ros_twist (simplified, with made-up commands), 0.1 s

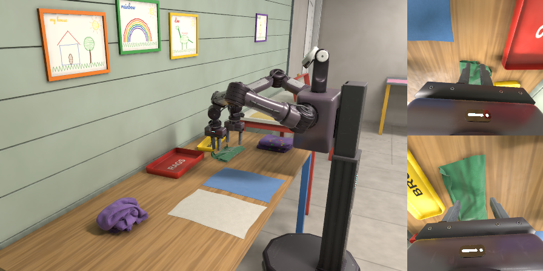R 513 -35 855, 0 0 -100, -100 1 0, 70. L 528 149 871, 0 -14 -99, 100 0 0, 22. Base. Camera -280 1641 1486, 49 -82 -31, -86 -51 0

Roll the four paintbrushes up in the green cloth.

right_twist: {linear: {x: -0.005, y: -0.056, z: -0.020}, angular: {x: 0.15, y: 0.03, z: 0.01}}
right_gripper: {position: 0.070}
left_twist: {linear: {x: -0.024, y: -0.119, z: -0.030}, angular: {x: -0.03, y: 0.01, z: 0.00}}
left_gripper: {position: 0.062}
cmd_vel: {linear: {x: 0.000, y: 0.000}, angular: {z: 0.00}}
